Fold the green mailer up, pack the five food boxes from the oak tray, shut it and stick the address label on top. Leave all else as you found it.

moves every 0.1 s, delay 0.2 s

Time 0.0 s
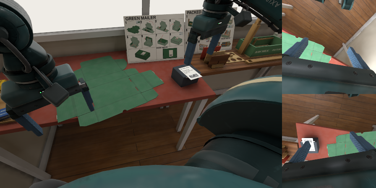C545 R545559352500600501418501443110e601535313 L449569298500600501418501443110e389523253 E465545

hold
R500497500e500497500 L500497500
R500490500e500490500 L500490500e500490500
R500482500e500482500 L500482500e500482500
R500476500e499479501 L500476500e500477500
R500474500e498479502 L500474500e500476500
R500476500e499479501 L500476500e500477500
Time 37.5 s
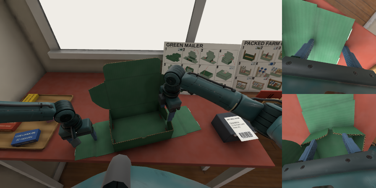C544 R525624347500600503528503404071e586577302 L432643322504600502403505476081e382546283 E492544

L505497503499501504500
L506496504498500507500
L506495504497500510500
L507493504496501513500
L508492505496501516500e532492525
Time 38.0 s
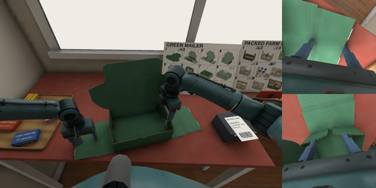C544 R525624347500600503528503404071e586577302 L433642322499600500403499476081e385545286 E492544

L509491505496501517500
L510490506496501517500
L512490506496501515500
L514490507497501512500
L516490507498501508500
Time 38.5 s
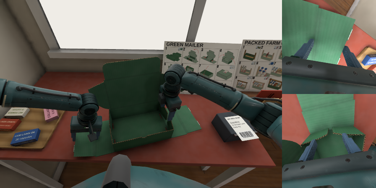C544 R525624347500600503528503404071e586577303 L434637322471595493407470477081e400541297 E492544

L516490507
L506490504502501492500
L493489501505501482460
L478489497505501479460
L469489494504500480460e439487458
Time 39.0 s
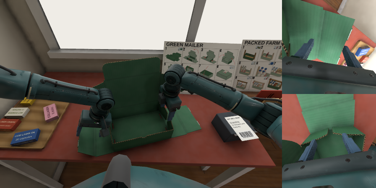C544 R525624347499600503528503404071e585577303 L439631323458590489412457478080e407539301 E492544

L466491493504500480460e443491452
L467495493505500480460
L473502494505500479460
L480509496504500479467
L488517498503500484500
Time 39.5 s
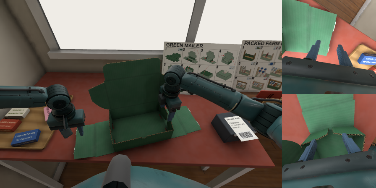C544 R525624347500600503528503404071e586577302 L424626320493600499403493477042e378535279 E492544

L493521500502500491500
L497516501
L499507502
hold
hold
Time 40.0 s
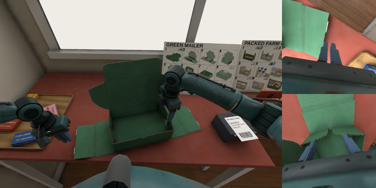C544 R525624347500600503528503404071e586577302 L418632318517598504404517477009e368541265 E492544

hold
hold
L500502503
L500503503
hold
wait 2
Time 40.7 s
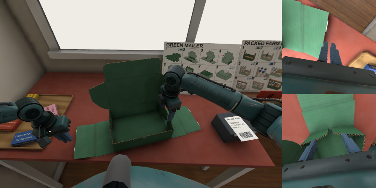C544 R525624347500600503528503404071e586577302 L418633319516599504404517477009e369541266 E492544

L501516502
L502529502499499501500
L503527502e508509513
L505514503
L506504504501500499500
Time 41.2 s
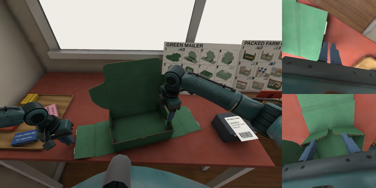C544 R525624347500600503528503404071e586577302 L418640319516599504404516476009e370544268 E492544

L507499503
L507494503
L509489504
L513486505
L517482506
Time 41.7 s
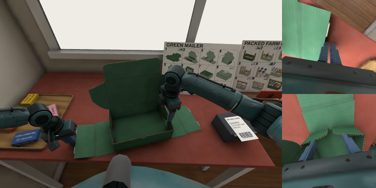C544 R525624347500600503528503404071e586577302 L421640319516599505404517476008e372545270 E492544

L524477508
L528473509500501499513
Re497505499 L528474509e509487513
L525475508
R501517499 L523474508
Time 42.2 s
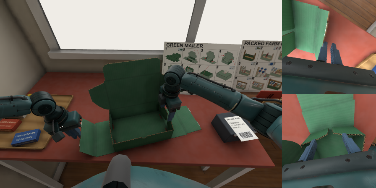C544 R525624347500600503528503404071e586577302 L430628322516599505404517477015e373540272 E492544

L522475508499500500514
L526478509
L530482510500500501519
L533487511e523489523
L535493511499500502519e526493525
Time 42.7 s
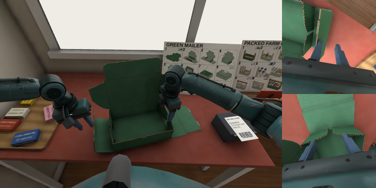C544 R525624347500600503528503404071e586577302 L442615324516599504404517477038e378534279 E492544

L535500511e528498525
L534507511499500502519
L527513509499500503500
L519517507499500506515
L510521505498500508500
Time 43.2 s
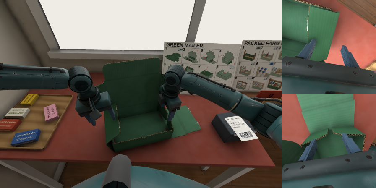C544 R525624347500600503528503404071e586577302 L460614329513599503404513477075e391532291 E492544

L505523504498500509500
L501523504501500507500
L501521506505500505500
L503515508507500504500
L507510509508500503479e514497506
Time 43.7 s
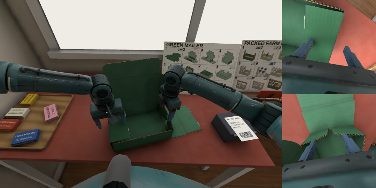C544 R525624347500600503528503404071e585577302 L464623330501600503403501476086e403535298 E492544

L507509509509500503500e512496505
L505510508509500503471
L501512507509500502500
L498515507510500502483
L496516508511500503500
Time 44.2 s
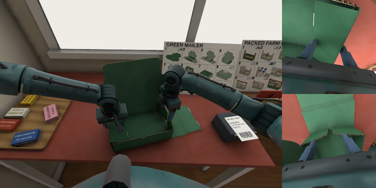C544 R525624347500600503528503404071e585577303 L467628334495598519403500476061e409536301 E492544

L496516507511500503494
L495516506510500503500
Re497505498 L495515505508500502491e500514500
L495511504505500502500e495513498
L495508502502500501491e493511497
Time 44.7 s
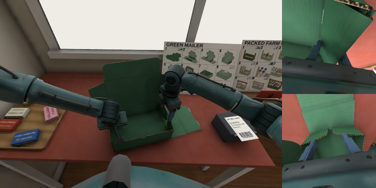C544 R525624347500600503528503404071e586577302 L465635336491592537403500477038e410540302 E492544

L493507501e493507497
L494505501499500500490
L492504500498500500490
L493502500499500500490
L494502501499500501491
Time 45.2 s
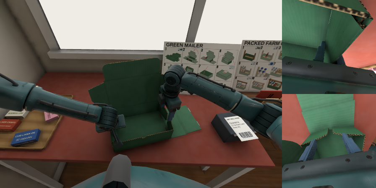C544 R525624347500600503528503404071e585577302 L463637336490591541403500476021e408544301 E492544

L496503501
L497507501499500501496
L497511501
L498515501
L498519501e499517498
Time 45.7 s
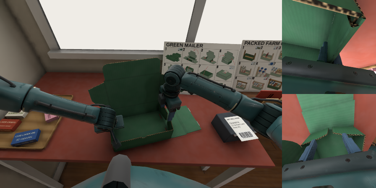C544 R525624347500600503528503404071e585577302 L461638336491591541403501476010e407544300 E492544

L498520501e498519497
L498521501e498518497
L498523501e501517498
L498524501
hold
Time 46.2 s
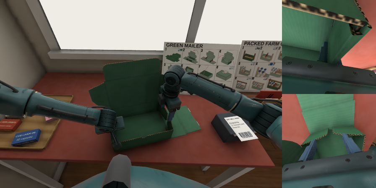C544 R525625348500600503528503404071e585577303 L461640336490591541403500476009e406549300 E492544

L498522502
hold
hold
R502497497497502500509 L498516502501501500495
R504479495497506500500 L498512502501501500495
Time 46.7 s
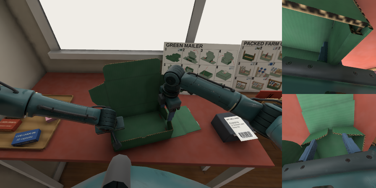C544 R525625348500600503528503404071e585577303 L461641336490592539403500476009e406550300 E492544

R511478500498515500500 L498510502502500501495
R519488504498524500500
R524500506498529501500
R525502508499530501500
R524502508499530501500
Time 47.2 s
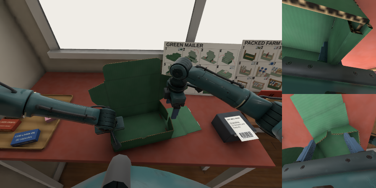C544 R531618346500600499503499400080e588575301 L461641335491592538403500476009e405549299 E492544

R524503507499530500500
R523504507499529500500
R523506507499529500500
R521510507499530501500
R520515506499530501500
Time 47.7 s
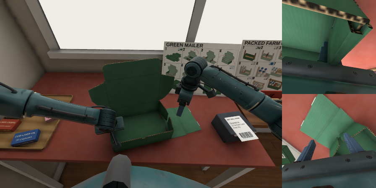C544 R542619349498600499456498410080e595576296 L461641335491592538403500476009e405549299 E492544

R518521506498529501500
R517526505498529500500
R515530505498529500500
R513531505498528500500
R509532503499522500500
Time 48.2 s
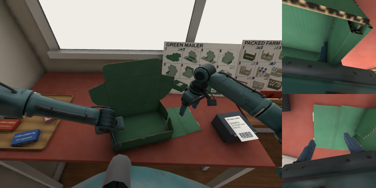C544 R553628352495600499413495450080e598578291 L461641335491592538403500476009e405549299 E492544

R505530502499514500500
R502522501
R500513501
R500508501500500500500
R499507501
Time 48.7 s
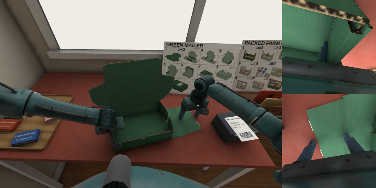C544 R557642353494600498403494476080e596583288 L461641335491592538403500476009e405549299 E492544

hold
hold
R497505499
R494504498e501499500
R491503497
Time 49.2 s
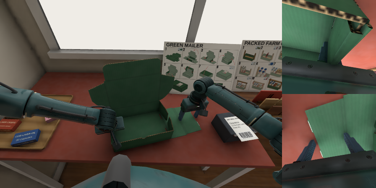C544 R557643353495600499403495477080e596584288 L461641335491592538403500476009e405549299 E492544

R489502496
R492501497499500502500
R495500498
R495499498500499499500
R494498498501499496500
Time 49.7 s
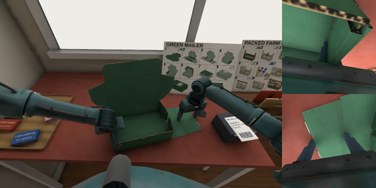C544 R555643352495600499403495477081e596584288 L461641335491592538403500476009e405549299 E492544

R493497499501500493500
R493496499502500490500
R492494499503499486500
R491493498504499484500
R489492498504499483500
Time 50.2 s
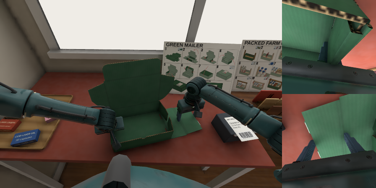C544 R554641351510599503403510477081e594583290 L461641335491592538403500477009e405549299 E492544

R488491498503499484500
R487491498503499486500
R485491497503499488500
R483491497502499491500
R483491497
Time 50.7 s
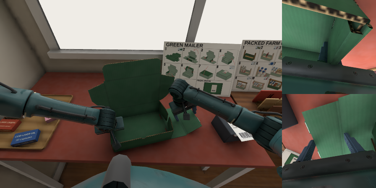C544 R552636351539591510411541479081e587584296 L461641335491592538403500477009e405549299 E492544

R493491499497499508500
R505490502494499519460
R521489506494500522460
R531488509495500520460
R535491510495500519460
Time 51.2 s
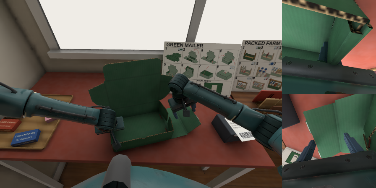C544 R551630350531595507408532478075e587583297 L461641335491592538403500477009e405549299 E492544

R534494510495500520460
R528501508495500521460
R521507507495500521466
R513516505496500516500
R507521503497501509500
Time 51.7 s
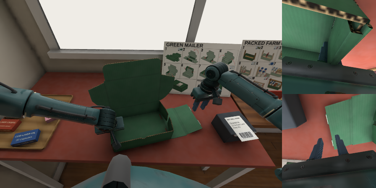C544 R567627354495600499403495476030e602577288 L461641335491592538403500477009e405549299 E492544

R502517501
R500507501500500501500
hold
hold
hold
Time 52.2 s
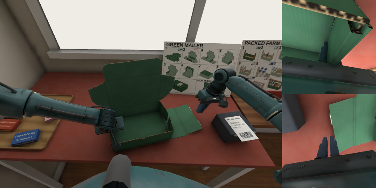C544 R569633355483598496404482477008e602579286 L461641335491592538403500477009e405549299 E492544

hold
hold
R499502502
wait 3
R499515499
R498528498
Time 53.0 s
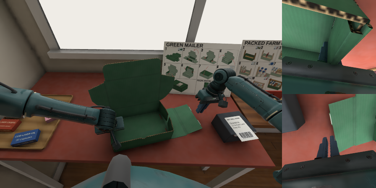C544 R569633355483598496404482477008e602579286 L461641335491592538403500477009e405549299 E492544

R496527497
R495513499
R494504499
R493499499e501498501
R493494499
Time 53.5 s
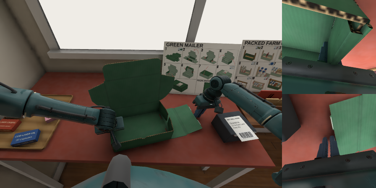C544 R568641354483598496404482477008e600582285 L461641335491592538403500477009e405549299 E492544

R491489499
R487486498499500500500
R483484497
R477479496
R472475494500500501513
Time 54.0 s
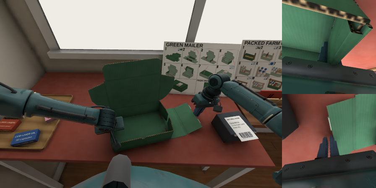C544 R565637354484599496404483477007e601580286 L461641335491592538403500477009e405549299 E492544

R471474494
R475474495
R477474496499500501500
R477474496499500501514
R474477495500500500500
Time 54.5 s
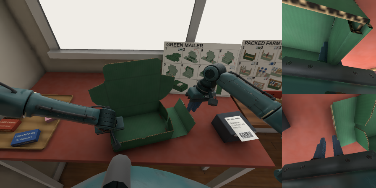C544 R555626351484599497404483477020e600579288 L461641335491592538403500477009e405549299 E492544

R470481494500500499520
R466487493500500498500
R465492493500500498520
R464499493
R466506493500500499519e484502511
